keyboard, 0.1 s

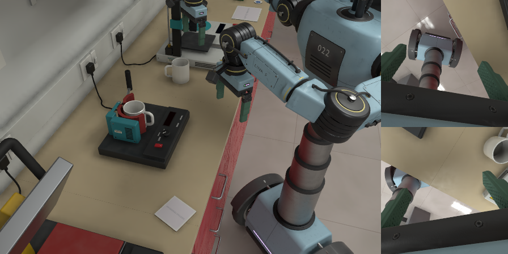R 10 618 1203, 0 100 0, -47 0 88, 110. L 116 626 792, 0 100 0, -47 0 88, 110. Camera 1795, 0 67 75, 100 0 0

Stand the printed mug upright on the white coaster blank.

R> x5
